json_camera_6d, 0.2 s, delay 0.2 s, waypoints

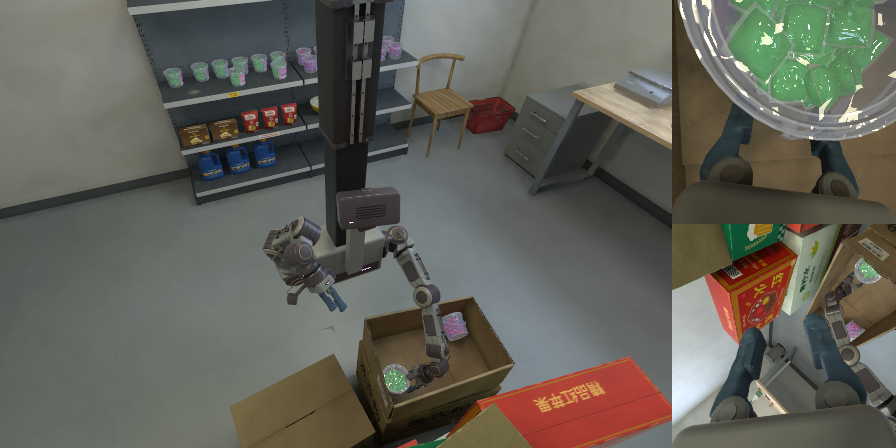R 1 223 963, 56 80 20, -55 18 82, 34. L 298 659 1462, -56 59 58, -5 -72 69, 44. Base. Camera 1944, 0 -70 -72
{"right": {"position": [0.001, 0.223, 0.963], "rotation": [-0.619, 0.569, -0.541, -0.550, 0.178, 0.816], "gripper": 0.034}, "left": {"position": [0.298, 0.659, 1.462], "rotation": [-0.827, -0.361, -0.432, -0.048, -0.720, 0.693], "gripper": 0.044}, "base": [0.000, 0.000, 0.000]}

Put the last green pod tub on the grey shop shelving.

{"right": {"position": [0.001, 0.224, 0.963], "rotation": [-0.619, 0.565, -0.546, -0.554, 0.179, 0.813], "gripper": 0.034}, "left": {"position": [0.307, 0.635, 1.438], "rotation": [-0.827, -0.360, -0.431, -0.049, -0.718, 0.694], "gripper": 0.044}, "base": [0.000, 0.000, 0.000]}
